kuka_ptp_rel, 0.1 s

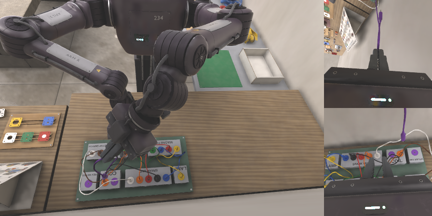R joints 107 34 -114 110 -58 -35 -19, 595 -116 1066, 71 0 -71, -1 -100 0, 18. L joints 116 4 -94 51 -56 27 95, 665 -130 1321, 35 -62 -71, 87 49 0, 2. Torso joints 809. Base. Camera 769 -47 1722, -49 12 -87, 9 99 9

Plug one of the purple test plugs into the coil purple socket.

R: PTP_REL {A1 -0.01, A2 0.04, A3 -0.01, A4 0.00, A5 0.04, A6 0.01, A7 -0.05}
L: PTP_REL {A1 -0.03, A2 -0.07, A3 -0.04, A4 -0.14, A5 0.01, A6 0.04, A7 -0.06}
L: GRIP(0.4)
